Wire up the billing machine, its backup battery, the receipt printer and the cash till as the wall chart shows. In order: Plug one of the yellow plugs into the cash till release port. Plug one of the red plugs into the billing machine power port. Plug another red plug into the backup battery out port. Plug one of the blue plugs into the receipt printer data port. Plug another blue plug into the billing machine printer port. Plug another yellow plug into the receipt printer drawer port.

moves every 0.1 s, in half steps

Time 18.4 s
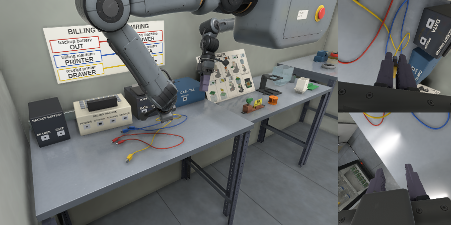C528 R538595485488590459490540591040e603526559 L494612457493570571469431565012e467502379

R422518432489504494500 L555484522528508507500
R426516435489502494500 L550486519525508505500
R434514441489502494500 L544490516521508504500
R447510457493502495500 L531492512515506503500
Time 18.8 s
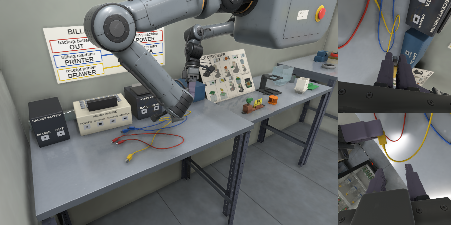C528 R522598471492587451494549587040e588529545 L505609461495555583476419553012e469513378

R466508472495502497500 L520494508511502502500
R483504485 L511498506506502501500
hold
hold
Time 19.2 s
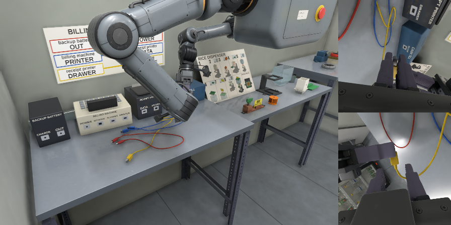C528 R517599467493586449496551586040e583530541 L508608463496551586478416549012e470516378

hold
hold
hold
R497514493
R495526485
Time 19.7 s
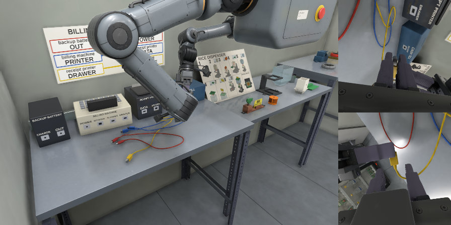C528 R517601466493586449496551586040e583530540 L508608463496551586478416549012e470516378

R496530480
R497528484
R497524486
R498520488
